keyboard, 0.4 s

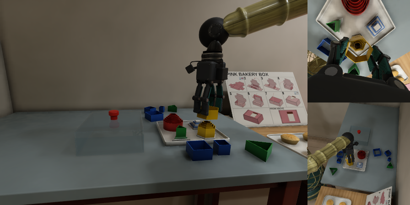R 182 129 521, 1 100 0, 79 -1 61, 64. Camera 233, 0 21 98, 100 -1 0

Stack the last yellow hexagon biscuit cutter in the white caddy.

> a1 f2 s3 x3
